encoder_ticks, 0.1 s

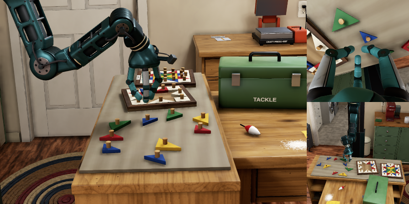R joints 12 10 115 29 -95 142, 460 -26 981, 0 0 -100, -80 -60 0, 21, tips 0 -19 153, 17 10 152, -16 9 152. Torso joints 786. Base. Camera 524 -1511 1407, -3 96 -29, 100 2 -3
2184,2166,3351,2379,964,3665,21,0,-19,153,17,10,152,-16,9,152,786,0,0,2048

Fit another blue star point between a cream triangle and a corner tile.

2230,2178,3324,2384,973,3650,21,0,-19,153,16,9,152,-16,9,152,786,0,0,2048
